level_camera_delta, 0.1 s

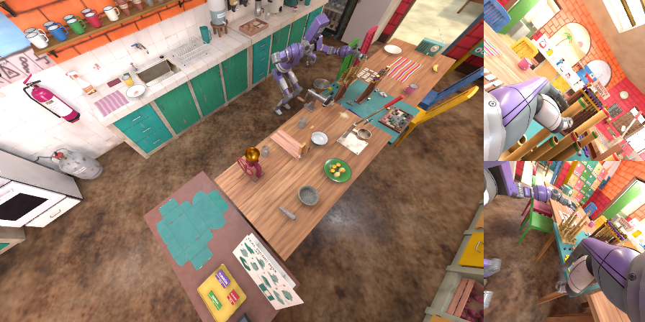R 682 1094 1731, 0 100 0, 99 0 11, 14, tips 15 26 124, 15 68 125, 6 44 74, -10 40 66. L 1309 1163 1850, -44 4 -90, -90 7 44, 14, tips 16 -32 124, 21 -62 125, 4 -60 125, -12 -58 121. Base. Camera 2131, -4 89 46, 100 5 0

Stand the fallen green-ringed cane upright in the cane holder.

L500503500500500500486t500481493i499510497m500507497r500503499
